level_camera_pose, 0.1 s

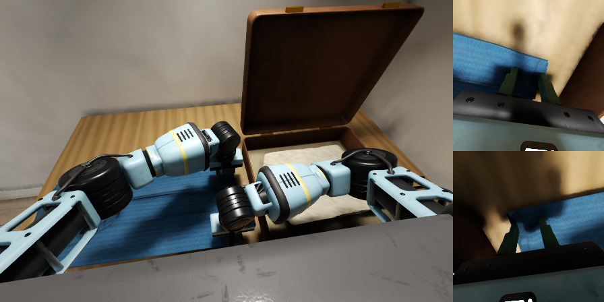R 15 573 133, -1 100 0, -99 -1 -15, 40. L -4 574 335, 0 100 0, 99 0 15, 40. Base. Head -8 52. Camera 1355, 0 79 61, 100 0 0
R504643283499600500401499485040 L499644334500600500599500515040 B500500500 E500500

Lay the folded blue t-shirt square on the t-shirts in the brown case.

R504641283499600500401499485050 L499642334499600500599501515049
